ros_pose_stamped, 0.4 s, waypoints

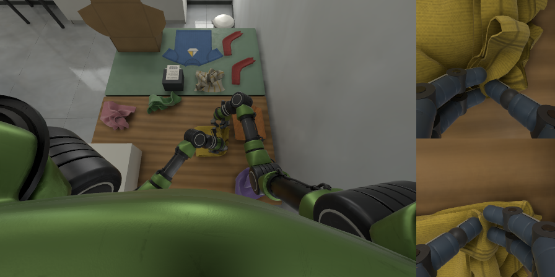R 492 3 33, -6 5 -100, 16 -98 -6, 2, tips 0 -12 144, 12 6 146, -12 8 146. L 348 -8 33, 9 -17 -98, 11 -98 18, 0, tips 0 8 144, 12 -8 145, -12 -6 146. Base. Camera 87 9 871, 35 5 -93, 15 -99 0
right_pose: {position: {x: 0.4920, y: 0.0034, z: 0.0333}, orientation: {x: -0.996, y: -0.083, z: 0.030, w: 0.027}}
right_gripper: {position: 0.0018}
right_thumb: {thumb_x: 0.0000, thumb_y: -0.0119, thumb_z: 0.1444}
right_index: {index_x: 0.0115, index_y: 0.0064, index_z: 0.1461}
right_middle: {middle_x: -0.0115, middle_y: 0.0076, middle_z: 0.1456}
left_pose: {position: {x: 0.3478, y: -0.0080, z: 0.0335}, orientation: {x: 0.994, y: 0.057, z: 0.042, w: 0.087}}
left_gripper: {position: 0.0000}
left_thumb: {thumb_x: 0.0000, thumb_y: 0.0078, thumb_z: 0.1437}
left_index: {index_x: 0.0115, index_y: -0.0076, index_z: 0.1450}
left_middle: {middle_x: -0.0115, middle_y: -0.0065, middle_z: 0.1459}
base: {forward: 0.0000, left: 0.0000, turn_left: 0.000}

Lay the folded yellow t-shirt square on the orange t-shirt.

right_pose: {position: {x: 0.4924, y: -0.0003, z: 0.0317}, orientation: {x: -0.996, y: -0.087, z: 0.031, w: 0.012}}
right_gripper: {position: 0.0192}
right_thumb: {thumb_x: 0.0000, thumb_y: -0.0187, thumb_z: 0.1455}
right_index: {index_x: 0.0115, index_y: 0.0170, index_z: 0.1464}
right_middle: {middle_x: -0.0115, middle_y: 0.0164, middle_z: 0.1463}
left_pose: {position: {x: 0.3487, y: -0.0128, z: 0.0318}, orientation: {x: 0.996, y: 0.031, z: 0.059, w: 0.062}}
left_gripper: {position: 0.0193}
left_thumb: {thumb_x: 0.0000, thumb_y: 0.0177, thumb_z: 0.1460}
left_index: {index_x: 0.0115, index_y: -0.0199, index_z: 0.1470}
left_middle: {middle_x: -0.0115, middle_y: -0.0161, middle_z: 0.1468}
